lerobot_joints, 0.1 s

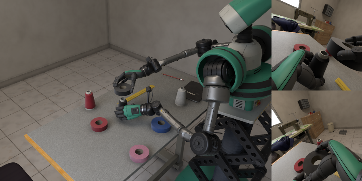R joints 80 -1 -92 68 -140 16 -81, 524 308 907, -17 82 -55, 96 27 12, 86, tips 15 -8 124, 21 84 126, 4 100 125, -13 97 122, -28 89 109. L joints -15 32 -4 119 -35 -47 135, 497 341 794, 83 -20 -52, -30 -95 -12, 48, tips 16 -14 124, 21 -75 126, 4 -79 126, -12 -79 122, -28 -74 109. Torso joints 222. Camera -307 1108 1615, 57 -62 -53, -73 -68 1
{"right_j1.pos": 80.2, "right_j2.pos": -1.3, "right_j3.pos": -92.1, "right_j4.pos": 68.4, "right_j5.pos": -140.1, "right_j6.pos": 16.3, "right_j7.pos": -81.0, "right_grip.pos": 89, "right_thumb_x.pos": 15.3, "right_thumb_y.pos": -8.5, "right_thumb_z.pos": 124.1, "right_index_x.pos": 21.1, "right_index_y.pos": 84.0, "right_index_z.pos": 125.8, "right_middle_x.pos": 3.8, "right_middle_y.pos": 100.1, "right_middle_z.pos": 125.2, "right_ring_x.pos": -12.6, "right_ring_y.pos": 97.4, "right_ring_z.pos": 121.7, "right_little_x.pos": -27.8, "right_little_y.pos": 89.0, "right_little_z.pos": 109.0, "left_j1.pos": -14.8, "left_j2.pos": 32.3, "left_j3.pos": -4.5, "left_j4.pos": 118.8, "left_j5.pos": -35.3, "left_j6.pos": -47.4, "left_j7.pos": 135.3, "left_grip.pos": 50, "left_thumb_x.pos": 15.9, "left_thumb_y.pos": -13.7, "left_thumb_z.pos": 124.4, "left_index_x.pos": 21.1, "left_index_y.pos": -75.3, "left_index_z.pos": 125.5, "left_middle_x.pos": 4.4, "left_middle_y.pos": -78.7, "left_middle_z.pos": 125.8, "left_ring_x.pos": -12.3, "left_ring_y.pos": -79.3, "left_ring_z.pos": 121.6, "left_little_x.pos": -27.7, "left_little_y.pos": -74.1, "left_little_z.pos": 109.2, "t1.pos": 222.2}

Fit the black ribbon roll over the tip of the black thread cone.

{"right_j1.pos": 79.7, "right_j2.pos": -1.7, "right_j3.pos": -91.6, "right_j4.pos": 68.4, "right_j5.pos": -141.1, "right_j6.pos": 16.9, "right_j7.pos": -80.8, "right_grip.pos": 77, "right_thumb_x.pos": 14.3, "right_thumb_y.pos": -2.6, "right_thumb_z.pos": 126.0, "right_index_x.pos": 21.2, "right_index_y.pos": 88.6, "right_index_z.pos": 125.9, "right_middle_x.pos": 4.7, "right_middle_y.pos": 89.6, "right_middle_z.pos": 125.7, "right_ring_x.pos": -12.5, "right_ring_y.pos": 96.5, "right_ring_z.pos": 121.9, "right_little_x.pos": -27.7, "right_little_y.pos": 88.5, "right_little_z.pos": 109.1, "left_j1.pos": -14.9, "left_j2.pos": 32.3, "left_j3.pos": -4.4, "left_j4.pos": 118.9, "left_j5.pos": -35.3, "left_j6.pos": -47.5, "left_j7.pos": 135.3, "left_grip.pos": 34, "left_thumb_x.pos": 17.0, "left_thumb_y.pos": -29.7, "left_thumb_z.pos": 122.3, "left_index_x.pos": 20.6, "left_index_y.pos": -67.5, "left_index_z.pos": 124.5, "left_middle_x.pos": 4.3, "left_middle_y.pos": -71.6, "left_middle_z.pos": 124.4, "left_ring_x.pos": -12.6, "left_ring_y.pos": -76.8, "left_ring_z.pos": 120.8, "left_little_x.pos": -27.8, "left_little_y.pos": -74.0, "left_little_z.pos": 109.2, "t1.pos": 222.2}
